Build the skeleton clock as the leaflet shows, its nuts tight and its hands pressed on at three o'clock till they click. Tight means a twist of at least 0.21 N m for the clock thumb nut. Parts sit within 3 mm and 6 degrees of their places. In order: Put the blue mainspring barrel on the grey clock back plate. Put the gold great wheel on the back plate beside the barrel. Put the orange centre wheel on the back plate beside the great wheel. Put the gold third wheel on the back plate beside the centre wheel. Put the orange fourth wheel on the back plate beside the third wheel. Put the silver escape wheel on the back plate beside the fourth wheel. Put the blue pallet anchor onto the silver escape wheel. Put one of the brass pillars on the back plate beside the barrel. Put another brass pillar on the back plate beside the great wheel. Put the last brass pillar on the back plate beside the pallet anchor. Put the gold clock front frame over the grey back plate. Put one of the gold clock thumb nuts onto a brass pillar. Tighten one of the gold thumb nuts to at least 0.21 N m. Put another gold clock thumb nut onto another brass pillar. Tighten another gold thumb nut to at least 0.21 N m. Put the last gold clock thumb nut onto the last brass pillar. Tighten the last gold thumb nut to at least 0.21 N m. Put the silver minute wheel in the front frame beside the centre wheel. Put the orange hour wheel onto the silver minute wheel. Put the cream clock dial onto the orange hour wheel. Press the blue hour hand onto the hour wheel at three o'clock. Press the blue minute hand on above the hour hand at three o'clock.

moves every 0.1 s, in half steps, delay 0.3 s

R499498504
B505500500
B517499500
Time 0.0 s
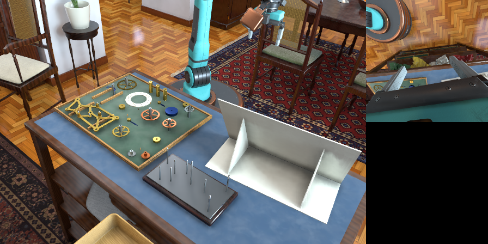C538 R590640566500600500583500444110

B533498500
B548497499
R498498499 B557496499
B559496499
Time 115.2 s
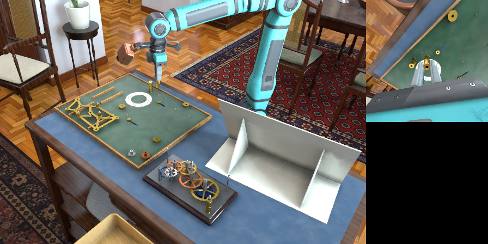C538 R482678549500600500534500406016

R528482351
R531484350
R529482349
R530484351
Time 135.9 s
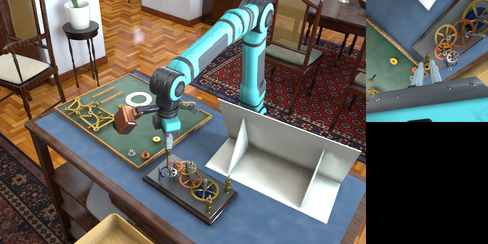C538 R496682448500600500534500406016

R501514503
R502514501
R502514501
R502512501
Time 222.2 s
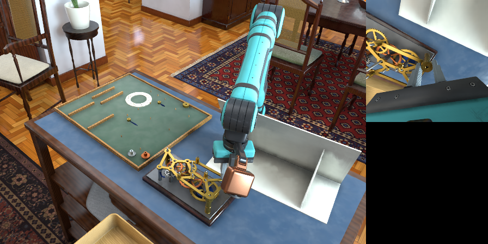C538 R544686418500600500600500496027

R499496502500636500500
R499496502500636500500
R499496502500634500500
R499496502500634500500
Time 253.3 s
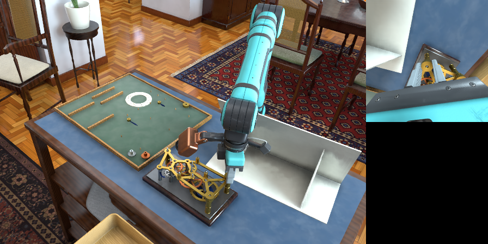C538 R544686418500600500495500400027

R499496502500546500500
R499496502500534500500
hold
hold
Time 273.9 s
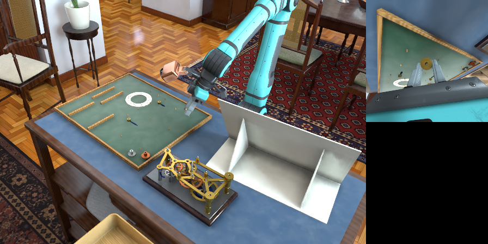C538 R512689506462593495499495400027

R487468442500532460500
R482470432500536464500
R476476424499542472500
R471482415501546479500
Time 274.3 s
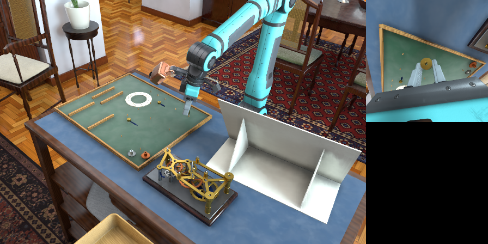C538 R511685500483599498486496401027

R469490410498550487500
R466494405496550492500
R466496405492550493500
R467496408486548491500
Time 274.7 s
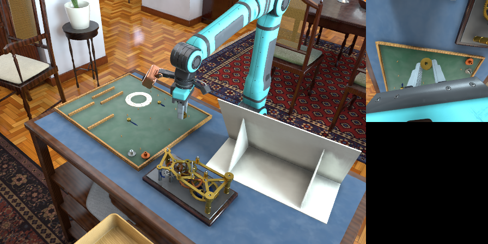C538 R507681488498600500464499407027

R472498413480544484500
R476498419475540480500
R481496427470534477500
R483494434467530473500
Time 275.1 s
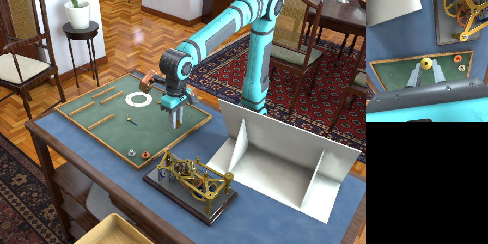C538 R501681473502600496440498420027

R487494442463526472500
R487494447462524469500
R490492452462520469500
R493490455462518469500
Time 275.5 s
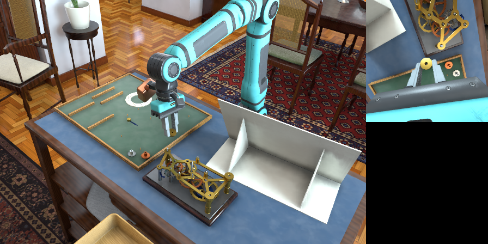C538 R498681461513597480426496433027

R493490459461516467500
R495492462461514467500
R496502469466510471500
R495510477472508477500
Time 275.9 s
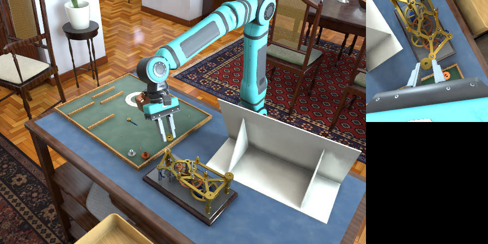C538 R496680452526586457418497444027

R498510487482506485500
hold
R503500499
hold
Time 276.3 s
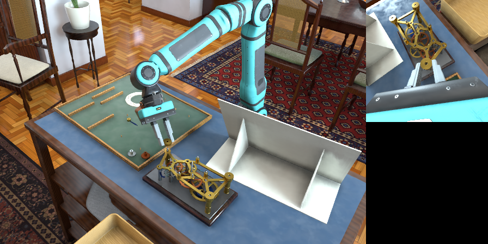C538 R496681448535574443415499448027

hold
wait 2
R504504499
R507512498
R507516498
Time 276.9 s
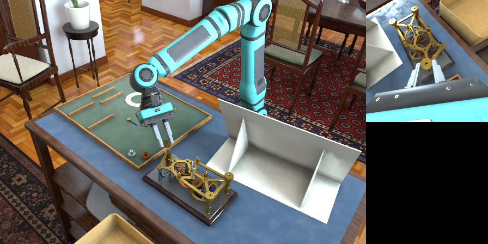C538 R495682448536572440414500449027

R506514500
R504510501
R502508501
R502510501
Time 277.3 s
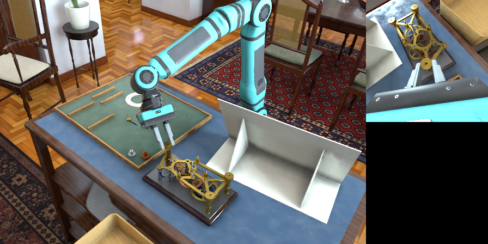C538 R496684447536572440414500449027

R502510501
hold
hold
hold
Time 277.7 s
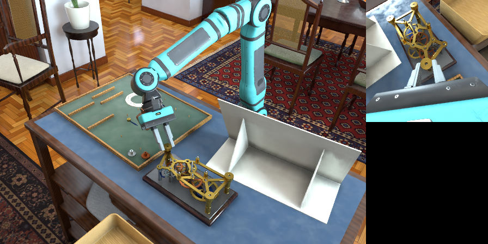C538 R496685447536572440414500449027

R503500499500498500515
R503500499500498500512
hold
R502498501499500502500
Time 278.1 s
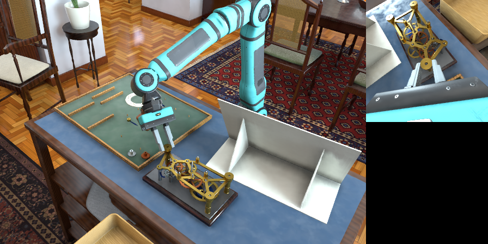C538 R496686448536572440414500449028

R503496503503500503500
R501494503510500508500
R501494503519500511500
R501492503530500517500
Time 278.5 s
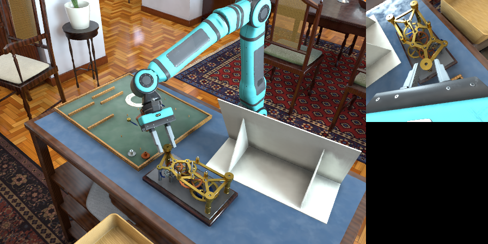C538 R496686447536572441414500448039

R501492503535500521500
R502490501538500524500
R502492501540500525500
R502494501542500526500
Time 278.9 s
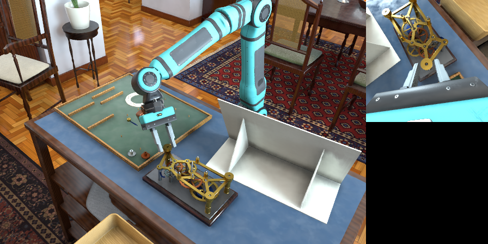C538 R496686448531580449414500448039

R501494503542500526500
R501496503542500526500
R499496502539502527500
R500498500538502524500
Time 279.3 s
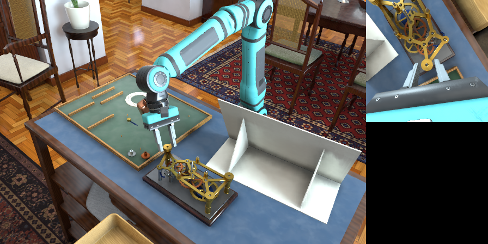C538 R496685448520592468414500448039

R502498501534500523500
R502498501529500519500
R502498501521484514500
R502498501512458509500
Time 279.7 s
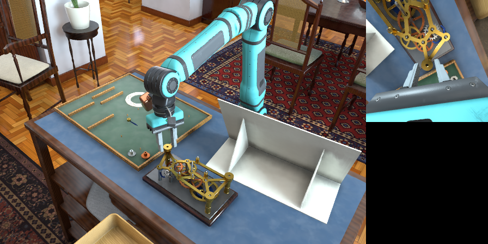C538 R496685448507599488414500449039

R502498501505422504500
R502498501502388501500
R501498503500366500500
R501498503500354500500
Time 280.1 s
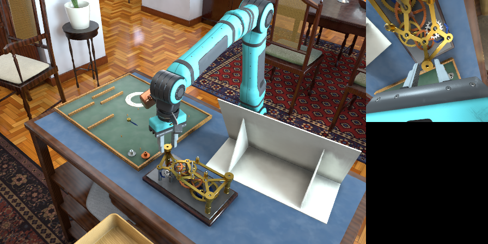C538 R496685448500600500420500440039

R501498503500350500500
R501498503499348502500
R502498501499346502500
R502498501499346502500
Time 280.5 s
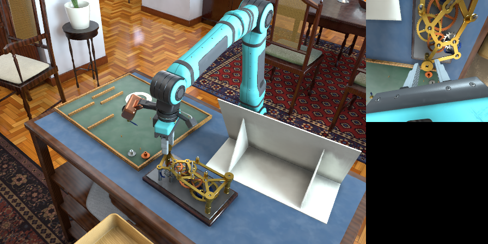C538 R496685448500600500478500402039

R502496501500348500500
R499498502500348500500
R499498502500348500500
R499498502500348500500
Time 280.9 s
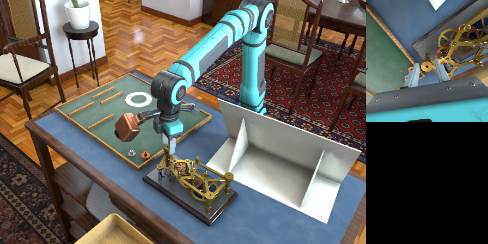C538 R496685448499600500558501418039

R501496503500348500500
R501496503500348500500
R501498503501346498500
R502498501501346498500
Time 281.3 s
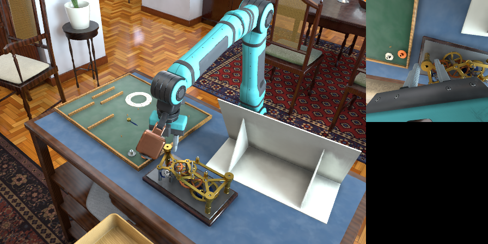C538 R496685448499600500599501487039

R500498500501356498500
R500498500500374500500
R501498503500408500500
R501498503500444500500
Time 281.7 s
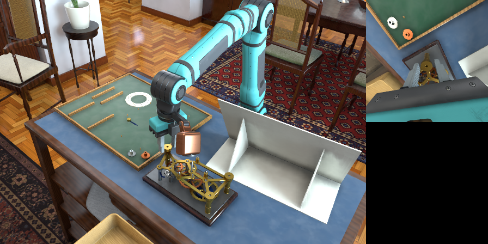C538 R496685448499600500576501565039

hold
hold
hold
hold
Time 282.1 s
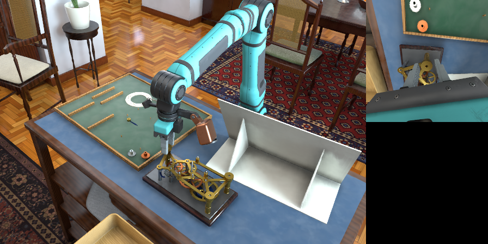C538 R496685448500600499536501593039

R502500501
R502504501500502500484
hold
hold
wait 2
